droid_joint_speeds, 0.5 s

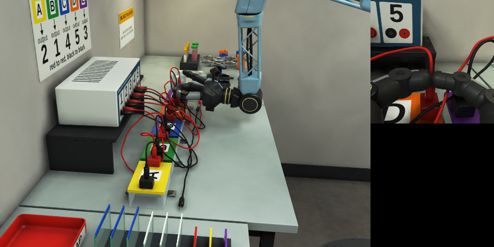R joints -7 69 -10 114 -10 -98 99, 826 41 113, 97 25 5, 25 -97 0, 0, tips 0 -13 157, 30 124 157, 0 8 160, -30 123 158. Torso joints 578. Base. Camera 214 1235 550, 39 -83 -39, -90 -44 2

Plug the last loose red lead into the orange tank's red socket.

[0.00, -0.03, 0.00, 0.02, 0.00, 0.01, 0.00, 0.86, 0.000, -0.049, 0.020, 0.000, 0.000, 0.000, 0.000, 0.065, 0.032, 0.000, -0.002, 0.004, 0.001, 0.000, 0.000, 0.000]
